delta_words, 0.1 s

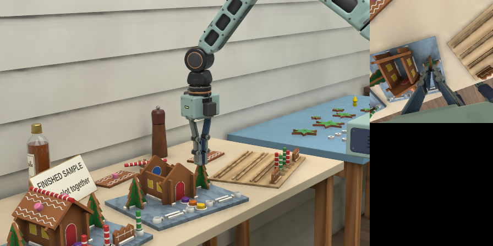R 33 449 1570, -1 100 0, 78 1 63, 7. Base. Camera 549, -1 22 98, 100 3 0

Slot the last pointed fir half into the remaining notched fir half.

R down 1 tipaway 0 open 11 B500500500
